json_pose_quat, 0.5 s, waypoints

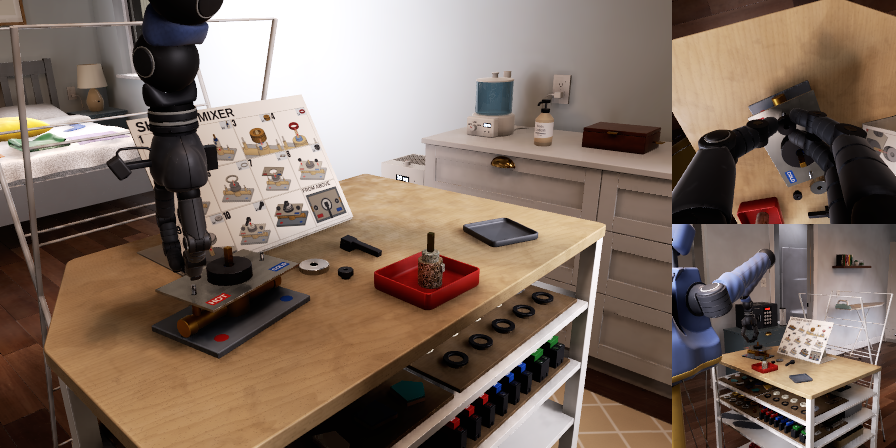R 790 181 119, 3 -1 -100, 86 -51 4, 12, tips 0 -18 176, 15 16 178, -15 17 178. Camera 233 694 420, 50 -80 -33, -85 -52 -4
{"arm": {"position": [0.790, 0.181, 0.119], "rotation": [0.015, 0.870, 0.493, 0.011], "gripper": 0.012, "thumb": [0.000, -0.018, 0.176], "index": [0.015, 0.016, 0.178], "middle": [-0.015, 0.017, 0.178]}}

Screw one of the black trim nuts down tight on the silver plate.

{"arm": {"position": [0.790, 0.181, 0.109], "rotation": [0.014, 0.856, 0.516, 0.008], "gripper": 0.000, "thumb": [0.000, -0.007, 0.172], "index": [0.015, 0.008, 0.175], "middle": [-0.015, 0.008, 0.175]}}
